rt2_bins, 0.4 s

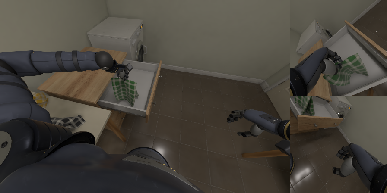R 365 -307 953, 0 0 -100, 86 51 0, 40, tips 14 19 124, 21 74 125, 4 75 125, -12 75 122, -28 77 109. L 496 282 929, -4 0 -100, -100 -6 4, 0, tips 17 -46 121, 23 -61 126, 4 -60 125, -13 -55 122, -28 -56 110. Base. Head 18 55. Camera 119 22 1369, 55 18 -82, 31 -95 0

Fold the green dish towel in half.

0 128 128 128 128 128 128 148 128 128 128 128 128 128 128 128 128 128 128 128 128 128 128 146 129 117 128 133 128 255 128 128 128 128 128 128 128 128 128 128 128 128 128 128 128 128 128 128 128 128
